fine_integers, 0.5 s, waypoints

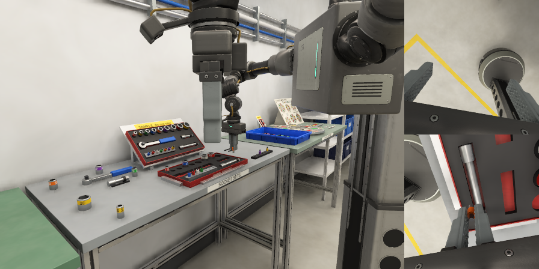R 352 -326 976, -1 0 -100, 79 -61 0, 11. L 410 469 1202, 0 0 -100, 0 -100 0, 110. Base. Camera 395 821 1255, 9 -98 -18, -100 -9 -2
35162,-32590,97646,-28167,-13880,90,1070,41027,46905,120228,-31403,-8,-6,11000,0,0,0

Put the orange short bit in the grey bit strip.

45035,-21075,97559,-28146,-13911,44,0,41130,46949,120183,-31415,-5,21,11000,12,-3,-1
